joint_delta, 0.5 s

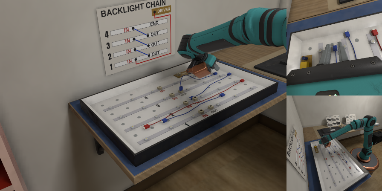R joints 35 19 95 -55 65 -78, 618 -587 61, -28 -71 -65, -93 38 0, 21. Camera 276 534 554, 49 -72 -48, -84 -53 -7

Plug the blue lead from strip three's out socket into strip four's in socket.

R503515503497503525501
